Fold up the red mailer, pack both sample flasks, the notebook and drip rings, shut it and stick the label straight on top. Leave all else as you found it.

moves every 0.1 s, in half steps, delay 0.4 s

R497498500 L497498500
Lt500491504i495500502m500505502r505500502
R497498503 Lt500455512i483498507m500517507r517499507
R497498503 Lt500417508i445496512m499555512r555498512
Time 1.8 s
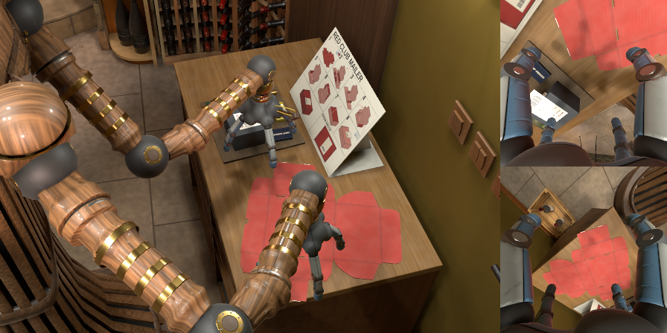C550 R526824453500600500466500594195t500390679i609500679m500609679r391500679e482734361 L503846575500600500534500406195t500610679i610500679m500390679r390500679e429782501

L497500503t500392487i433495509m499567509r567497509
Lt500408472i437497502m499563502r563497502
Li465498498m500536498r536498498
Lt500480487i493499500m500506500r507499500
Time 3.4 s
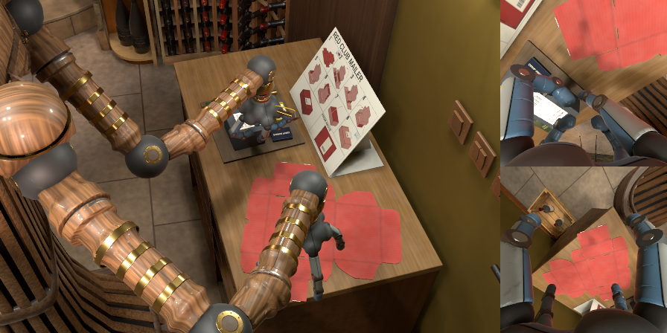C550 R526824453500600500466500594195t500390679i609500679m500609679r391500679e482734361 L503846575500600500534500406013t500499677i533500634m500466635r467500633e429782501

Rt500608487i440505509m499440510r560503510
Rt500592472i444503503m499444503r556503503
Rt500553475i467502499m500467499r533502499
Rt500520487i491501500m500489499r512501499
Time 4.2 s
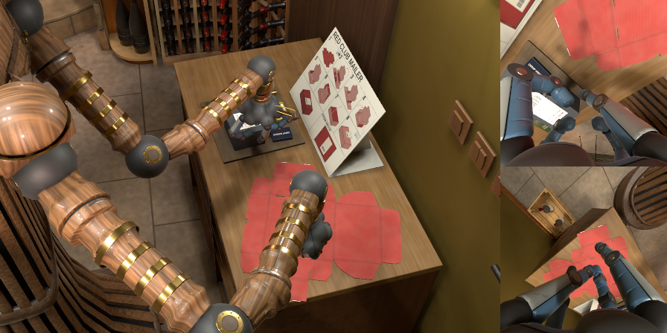C550 R526824453500600500466500594000t500522665i538505691m499538691r462504691e482734361 L503846575500600500534500406015t500500679i534500632m500466632r466500632e429782501

Rt500485509i505497454m501501456r492497454
Rt500484511i509498473m501498465
Rt500489506i506500494m500505492
Rt500493504i503500497m500504496r497500497
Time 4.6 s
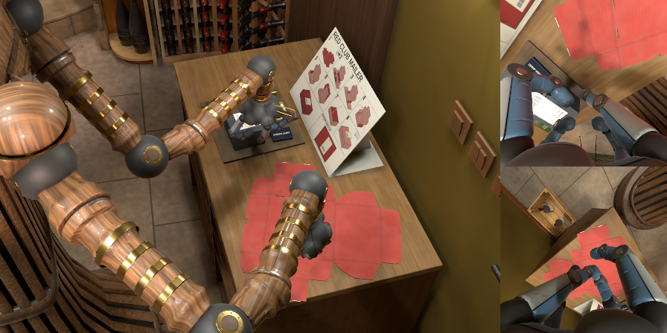C550 R526824453500600500466500594000t500522665i525502671m499532675r476502670e482734361 L503846575500600500534500406015t500500679i534500632m500466632r466500632e429782501

Rm500502497
R482506525501506499500
R461518561506514497500
R446526586509520497500
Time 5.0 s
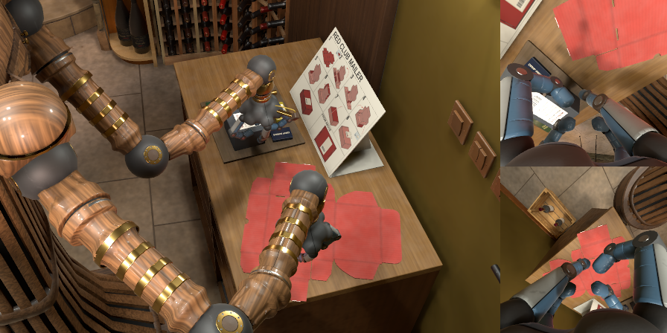C550 R526824453500600500466500594011t500503677i533500635m500534635r467500633e482734361 L503846575500600500534500406015t500500679i534500632m500466632r466500632e429782501

R444526590510522499500e513550543
R444526590510522499500
R445526587508524500500
R442528587510526502500
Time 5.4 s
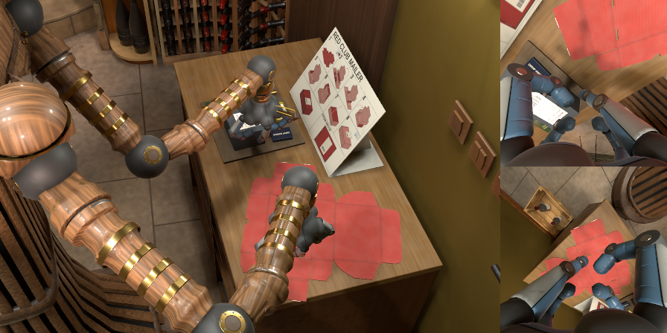C550 R521827462501600503473497596015t500500679i534500632m500535632r466500632e482738363 L503846575500600500534500406015t500500679i534500632m500466632r466500632e429782501

R445528587511528500500
R445528587510528502500
R445526587510528505500e497560558
R460518565507522502500e496542542
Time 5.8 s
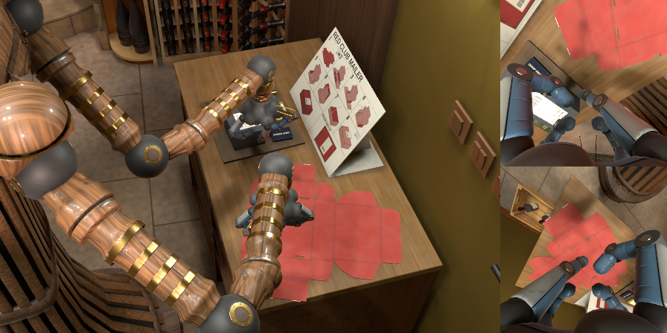C550 R510833482502600509491491599015t500500679i534500632m500535632r466500632e485750373 L503846575500600500534500406015t500500679i534500632m500466632r466500632e429782501

R482508528e497518517
R496500504
hold
hold
